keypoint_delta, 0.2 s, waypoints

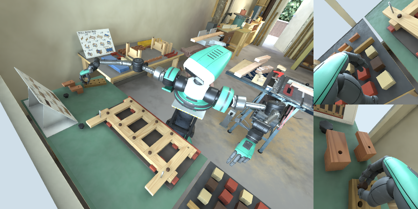R -492 803 1113, -1 100 1, -100 0 -5, 13, tips 15 32 124, 25 59 126, 6 60 125, -10 40 60, -21 39 54. L 526 678 426, 0 100 -2, 68 1 74, 67, tips 15 -6 124, 24 -88 125, 6 -88 125, -10 -40 66, -22 -39 60. Base. Camera 849, 11 65 75, 99 -16 0

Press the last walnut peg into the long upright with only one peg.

R502483497487499499512499500t501514496i498493498m500493497r500501497l500502497 L527500485504500505498500497t500500500i500500500m500500500l500500500 B500500500
